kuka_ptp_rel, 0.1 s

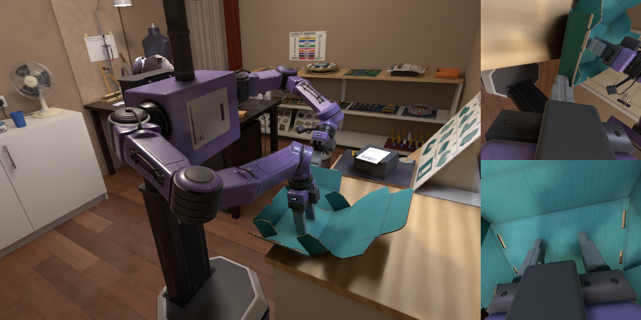R joints 78 23 84 103 -82 -98 114, 447 -8 17, 15 0 -99, -3 -100 0, 59. L joints 82 81 81 121 -41 -62 38, 400 186 90, -2 -70 -71, -3 -71 70, 0. Torso joints 720. Base. Camera 678 -673 573, -50 75 -44, 85 53 -7

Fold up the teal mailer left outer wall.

R: PTP_REL {A1 0.02, A2 -0.19, A3 -0.02, A4 -0.12, A5 0.03, A6 -0.01, A7 0.08}
L: PTP_REL {A1 1.19, A2 -2.10, A3 0.09, A4 0.90, A5 -1.56, A6 0.95, A7 3.48}
L: GRIP(0.2)
